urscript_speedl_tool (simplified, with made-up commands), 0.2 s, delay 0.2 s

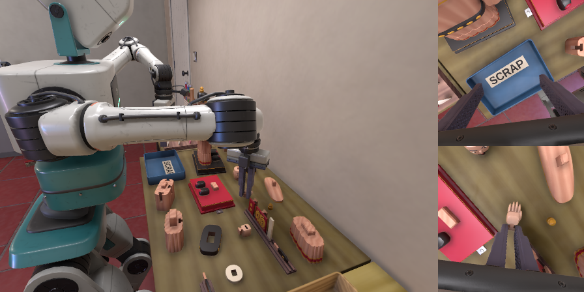R 97 467 652, 0 100 0, 90 0 -44, 13. L -208 361 883, 0 100 0, -6 0 -100, 110. Base. Camera 518, 1 41 91, 100 -1 0

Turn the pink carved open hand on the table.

right: speedl(in_tool([0.013, 0.038, 0.002, -0.02, -0.01, -1.32]), a=5)
right: rq_move(255)
left: speedl(in_tool([0.000, 0.000, 0.000, 0.00, 0.00, 0.00]), a=5)
left: rq_move(36)
set_base([0.000, 0.000, 0.00])
